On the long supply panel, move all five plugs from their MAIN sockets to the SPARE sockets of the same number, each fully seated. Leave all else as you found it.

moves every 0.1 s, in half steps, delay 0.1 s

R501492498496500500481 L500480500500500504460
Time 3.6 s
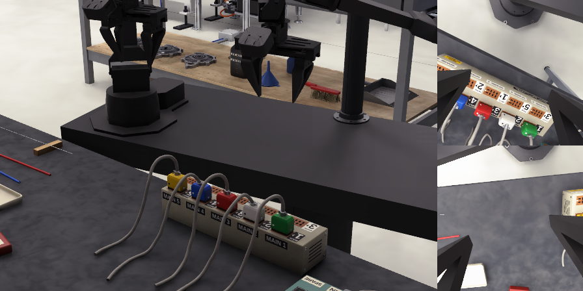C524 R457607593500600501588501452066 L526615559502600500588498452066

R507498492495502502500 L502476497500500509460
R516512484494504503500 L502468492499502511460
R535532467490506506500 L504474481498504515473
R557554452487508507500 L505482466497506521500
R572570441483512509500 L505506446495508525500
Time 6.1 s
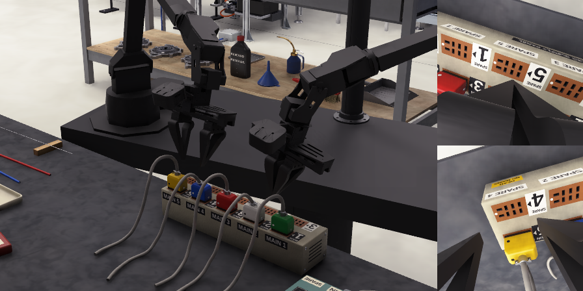C524 R484647557481596481579504439047 L523650527474596497573518435000

L489506491500500504500
hold
R505488487 L497494498
hold
R502488485 L496494495
R497492477 L495502493498500503500
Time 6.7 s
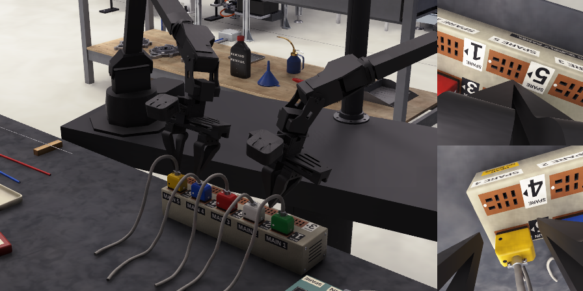C524 R483649554481596481580504440047 L522652526473596497573519434000

R491498472 L495508493
R486500467 L497510494
R485502466 L502516497498500499500
R486500467 L510526499499500493500
R491496472 L518538501501500489500
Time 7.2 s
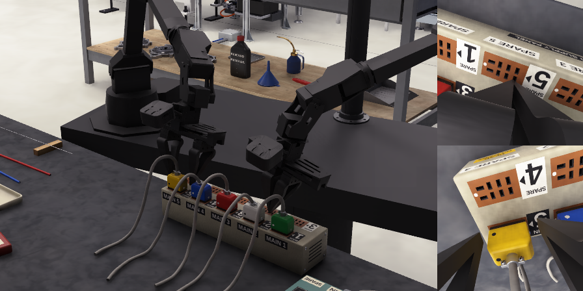C524 R480652551481596481580504440047 L522655526474596497573518434000

R496492479 L526550503503500486500
L529558502503502483500
hold
R502486488497500498460
R502486488497500498460
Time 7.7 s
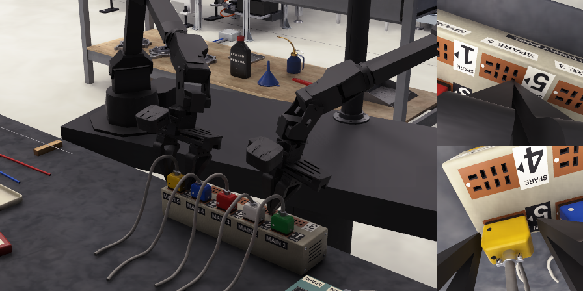C524 R479653549481596481580504440038 L522655526474596497573518435000

R501484489497500498462
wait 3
R507458483480500487500
R507436479472500480500
R509436475482500495500
R508436473495502513500
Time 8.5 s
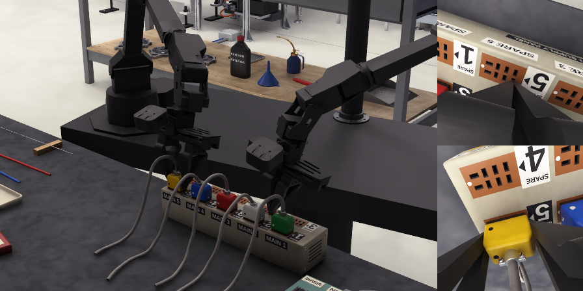C524 R479653550484597479580500440033 L522655526474596497573518435000

R509430471486500501500 L530558503
R510428474470498483500
R508434473478498490500
R511440476492502507500 L529558505
R513432477483502497500
